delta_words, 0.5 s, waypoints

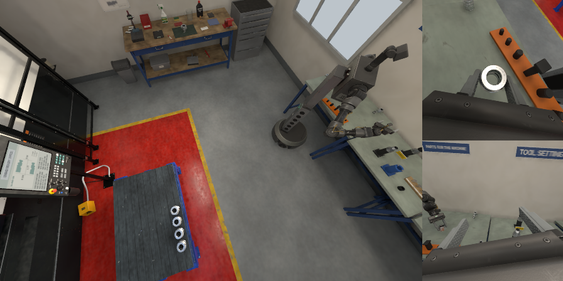R 1588 1131 626, 93 7 36, 37 -28 -89, 110. L 1776 1502 1150, -19 74 -64, -96 0 28, 51. Base. Camera 2422, -1 92 40, 100 1 0

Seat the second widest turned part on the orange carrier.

R right 0 L left 96 down 3 near 81 tipnear 1 cw 33 close 10 B500500500
